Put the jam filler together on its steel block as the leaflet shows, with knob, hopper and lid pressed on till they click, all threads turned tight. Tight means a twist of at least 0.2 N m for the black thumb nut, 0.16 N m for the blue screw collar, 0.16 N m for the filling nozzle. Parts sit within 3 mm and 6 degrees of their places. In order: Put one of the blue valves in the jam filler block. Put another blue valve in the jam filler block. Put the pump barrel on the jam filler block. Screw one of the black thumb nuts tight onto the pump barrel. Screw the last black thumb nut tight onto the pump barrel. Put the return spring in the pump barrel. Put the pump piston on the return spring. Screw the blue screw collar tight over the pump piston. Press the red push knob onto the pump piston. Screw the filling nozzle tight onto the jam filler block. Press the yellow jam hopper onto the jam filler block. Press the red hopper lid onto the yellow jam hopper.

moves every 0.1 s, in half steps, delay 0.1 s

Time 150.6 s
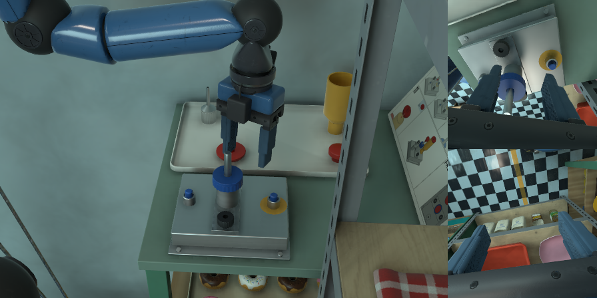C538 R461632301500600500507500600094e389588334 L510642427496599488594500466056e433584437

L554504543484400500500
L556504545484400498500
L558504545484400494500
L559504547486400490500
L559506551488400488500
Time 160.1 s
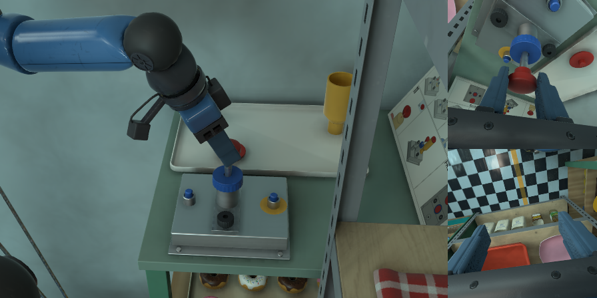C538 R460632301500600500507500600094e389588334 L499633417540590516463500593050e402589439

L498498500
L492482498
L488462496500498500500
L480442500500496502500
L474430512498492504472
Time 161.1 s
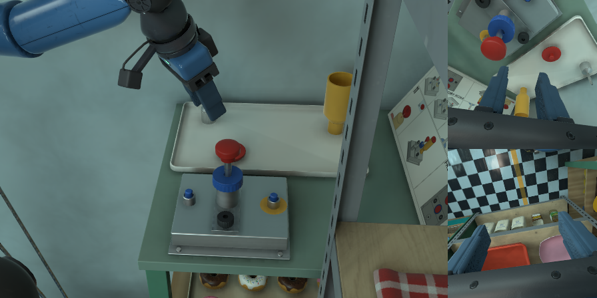C538 R460632301500600500507500600094e389588334 L492621434526595519440501580025e402589438

L491542622488450514500
L491540620486452512500
L491540618484452512500
L493540618484452510500
L495540618484452508500
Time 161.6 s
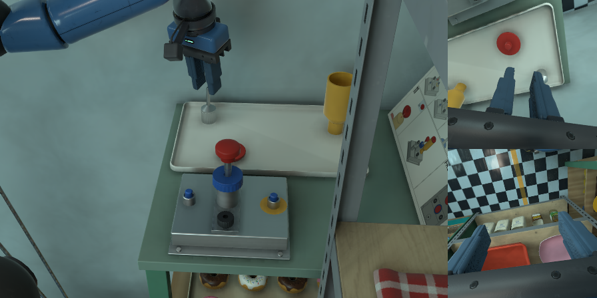C538 R460632301500600500507500600094e389588334 L489632467506599512411500545024e411588439

L495536608484456506500
L497534590486464504500
L499534558492476502500
L498532528498488500500
L498518508500496500500
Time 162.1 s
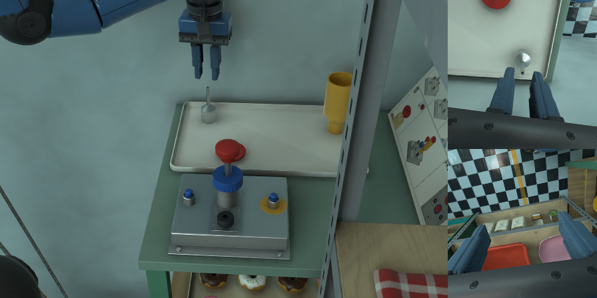C538 R461632302500600500507500600094e389588334 L488642490500600500401500515024e421587447

hold
hold
hold
hold
hold
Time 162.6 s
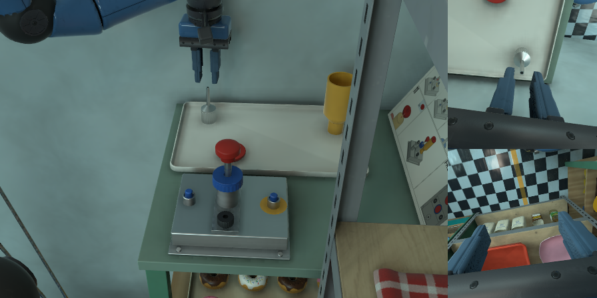C538 R460632301500600500507500600094e389588334 L488644490500600500401500514024e421587447

L500514500
L500528500
L500534500
L500536500
L500536500
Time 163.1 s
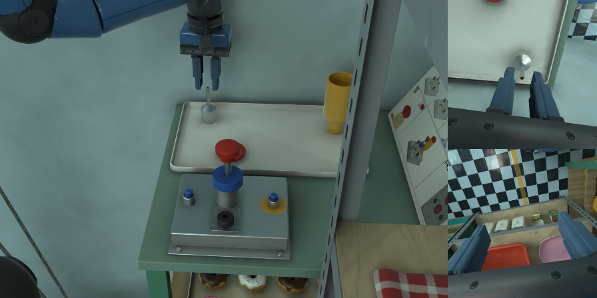C538 R460632301500600500507500600094e389588334 L488650490500600500401500514024e421587447

L500528500
L500514500
hold
L500500500
L500500500500500500476
hold
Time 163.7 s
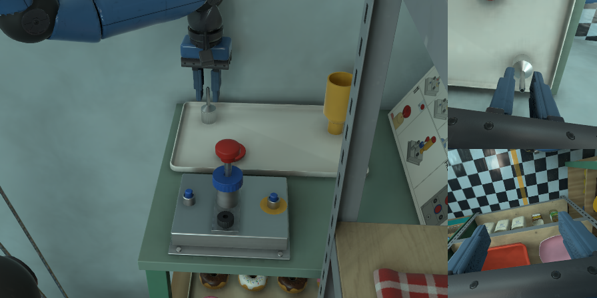C538 R460632301500600500507500600094e389588334 L488655490500600500401500514024e421587448

hold
hold
hold
hold
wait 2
L500480500
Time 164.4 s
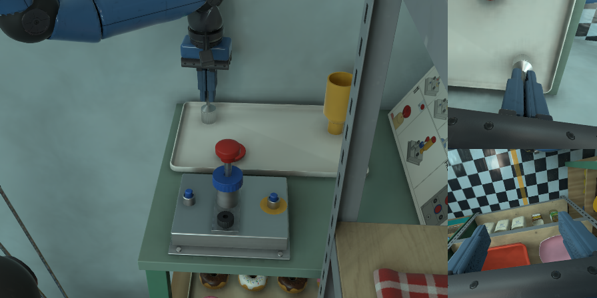C538 R461632301500600500507500600094e389588334 L488655490500600500401500514007e421587448

L500462496500498500500
L498462476500488500500
L495470452500476500500
L493476420500462500500
L491478394500450500500
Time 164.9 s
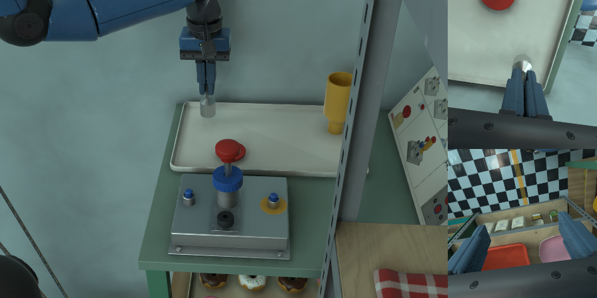C538 R461632302500600500507500600094e389588334 L488647483500600500400500501007e417588443

L489476378498442500500
L489476374498438500500
L489478372498436500500
L489478372498436500500
L491476374498438500500
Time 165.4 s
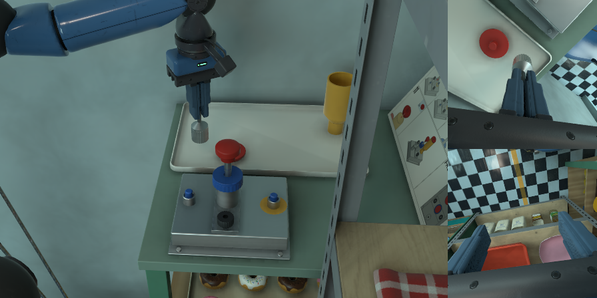C538 R460632301500600500507500600094e389588334 L485641449500600501415500447007e406589437

L491476378498440500500
L491480392498446500500
L493488412498456500500
L497504442498472500500
L500518470498486500500
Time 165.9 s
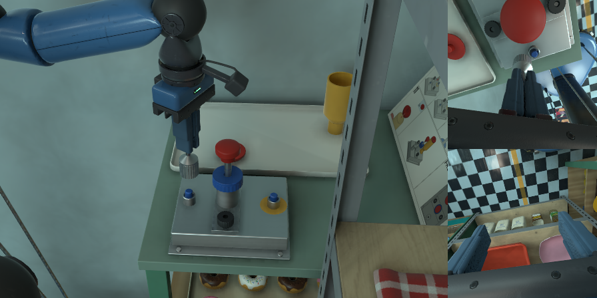C538 R460632301500600500507500600094e389588334 L483636421500600501450501413007e406589437

L500516490
hold
L500500500500500500500
hold
hold
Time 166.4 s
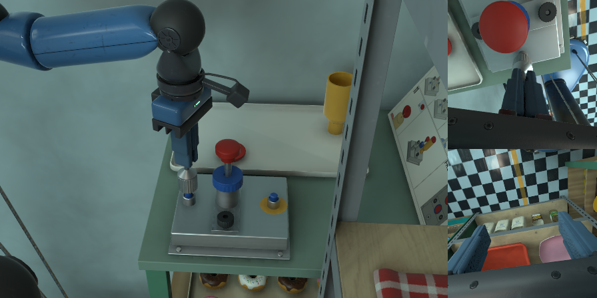C538 R461632302500600500507500600094e389588334 L483639419500600500453500412007e406589438

L500502500
L500508500
L500510500
L500510500
L500510500
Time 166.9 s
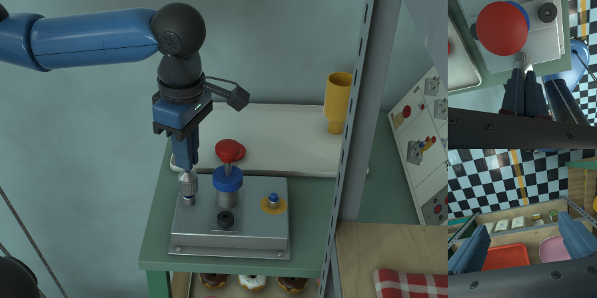C538 R461632301500600500507500600094e389588334 L483640419500600500453500412007e405589438

L500512500
L500510500
L500510500
L500510500
L500510500
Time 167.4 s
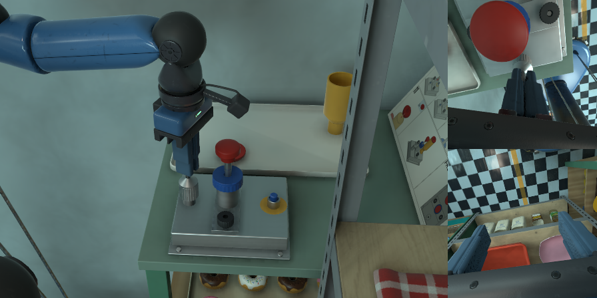C538 R461632301500600500507500600094e389588334 L483644419500600500453500412007e405589438

L500510500
L500508500
hold
L500502500
hold
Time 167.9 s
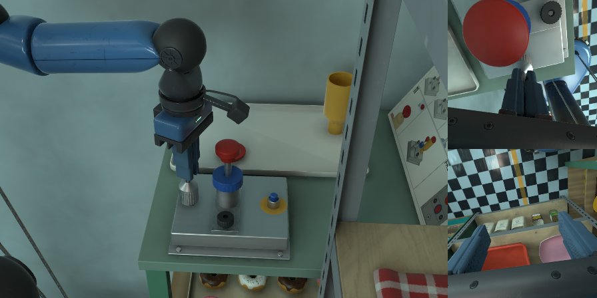C538 R460632301500600500507500600094e389588334 L483646419500600500453500412007e405589438

hold
L500502500500548500500
L500502500500598500500
L500502500500616500500
L500502500500620500500
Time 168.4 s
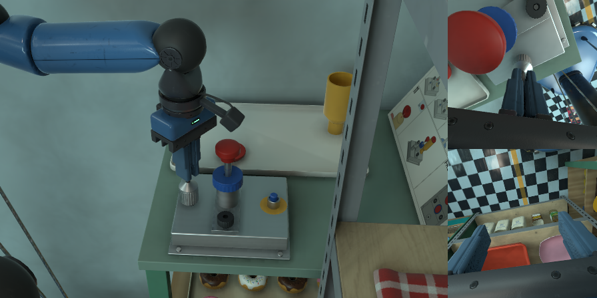C538 R460632301500600500507500600094e389588334 L483646418500600500419500442007e405589438

L500502500500620500500
L500502500500618500500
L500500500500618500500
L500500500500618500500
L500500500500618500500
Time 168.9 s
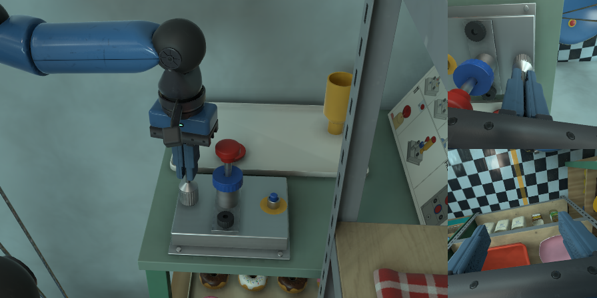C538 R460632301500600500507500600094e389588334 L483646418500600500412500548007e405589438

L500500500500618500500
L500500500500618500500
L500500500500618500500
L500500500500618500500
L500500500500616500500
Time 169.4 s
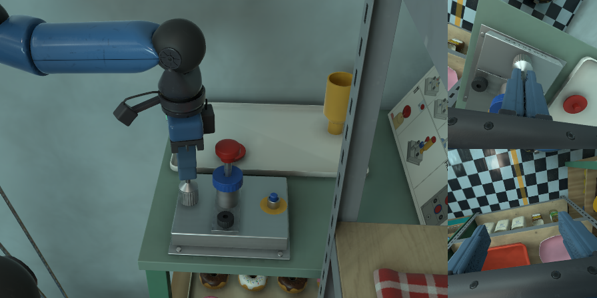C538 R460632301500600500507500600094e389588334 L483646419500600500505500600007e405589438

L500500500500618500500
L500500500500618500500
L500500500500616500500
L500500500500618500500
L500500500500618500500
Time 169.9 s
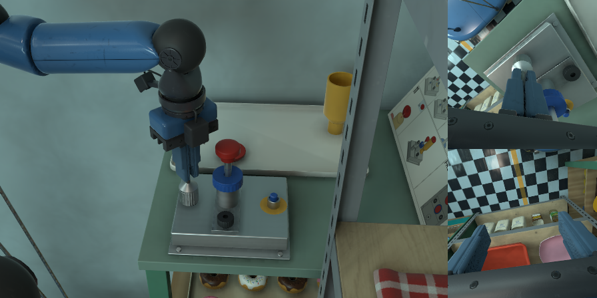C538 R460632301500600500507500600094e389588334 L483646419500600500592500540007e405589438

L500500500500618500500
L500500500500616500500
L500500500500618500500
L500500500500618500500
L500500500500616500500
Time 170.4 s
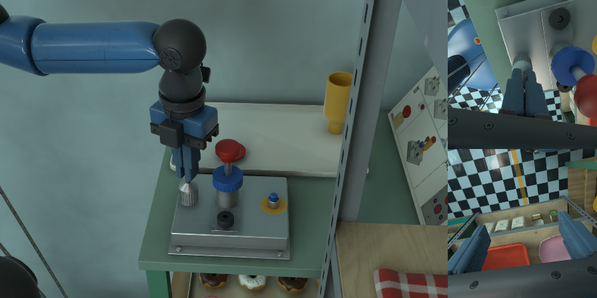C538 R460632301500600500507500600094e389588334 L483646419500600500576500435007e405589438

L500500500500616500500
L500500500500610500510
L500500500500570500500
hold
hold
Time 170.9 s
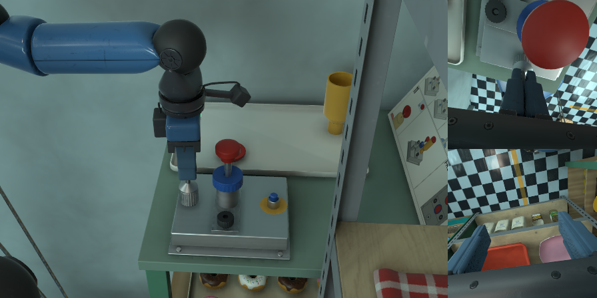C538 R460632301500600500507500600094e389588334 L483646419500600500500500400009e405589438

hold
hold
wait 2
L500498500500452500500
L500498500500402500500
L500498500500384500500
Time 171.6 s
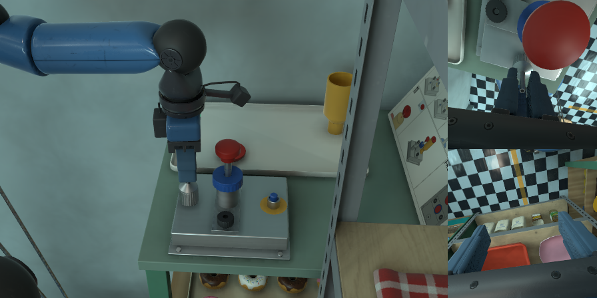C538 R460632301500600500507500600094e389588334 L483646419500600500525500403017e405589438

L500500500500382500500
L498500500500382500500
L498500500500382500500
L500500500500384500500
L500500500500384500500
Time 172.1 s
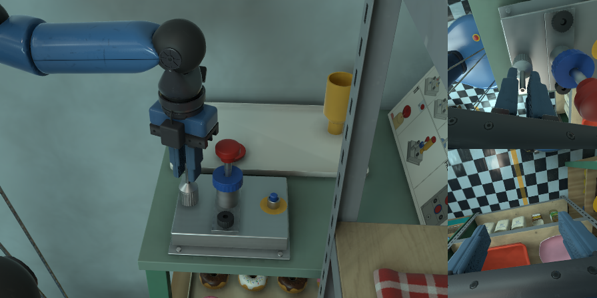C538 R460632301500600500507500600094e389588334 L483646419500600500598500480017e405589438

L500498500500382500500
L500498500500382500500
L500500500500382500500
L500500500500384500500
L500500500500384500500
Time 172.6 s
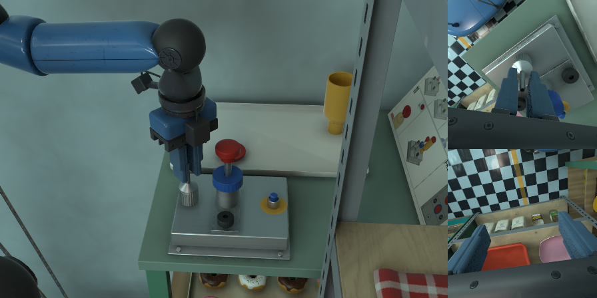C538 R460632301500600500507500600094e389588334 L483646419500600500561500579017e405589438

L500500500500382500500
L500500500500382500500
L500498500500384500500
L500498500500384500500
L500500500500382500500
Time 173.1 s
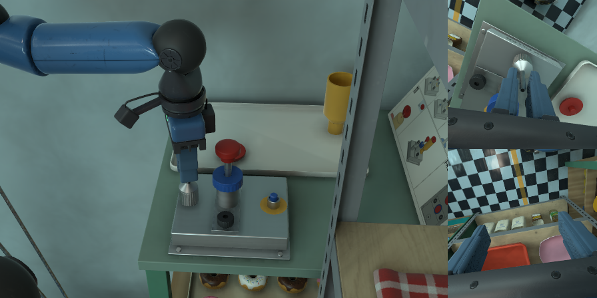C538 R460632301500600500507500600094e389588334 L483646419500600500456500590017e405589438

L500500500500382500500
L500500500500382498500
L498500500500382498500
L498500500498382500500
L500498500498384500500
